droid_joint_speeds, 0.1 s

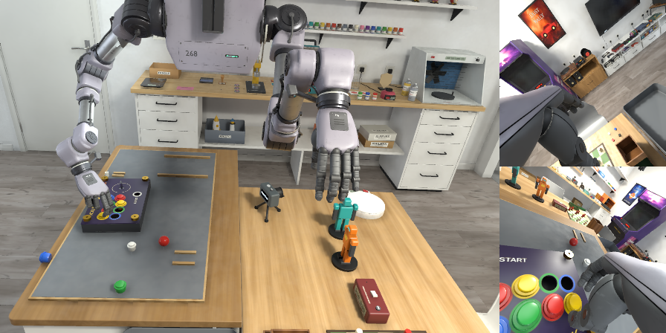R joints -43 41 108 74 -35 -66, 196 -359 964, 4 3 -100, 63 78 5, 41, tips 15 19 125, 23 75 126, 5 75 125, -11 40 66, -27 38 59. L joints 40 -3 105 -3 -108 -1, 589 256 1362, 0 0 -100, -100 0 0, 96, tips 15 12 123, 26 -105 124, 5 -106 125, -16 -106 122, -40 -102 103. Torso joints 747. Base. Camera 1207 87 1723, -87 4 -48, 1 100 7

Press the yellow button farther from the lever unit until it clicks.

[0.22, -0.33, 0.09, -0.66, -0.39, 0.43, 0.57, 0.000, 0.000, 0.000, 0.000, 0.000, 0.000, 0.000, 0.000, 0.000, 0.000, 0.000, 0.000, 0.000, 0.000, 0.000, 0.00, 0.00, 0.00, 0.00, 0.00, 0.00, 0.00, 0.000, 0.000, 0.000, 0.000, 0.000, 0.000, 0.000, 0.000, 0.000, 0.000, 0.000, 0.000, 0.000, 0.000, 0.000, 0.000, 0.000, 0.000, 0.00]
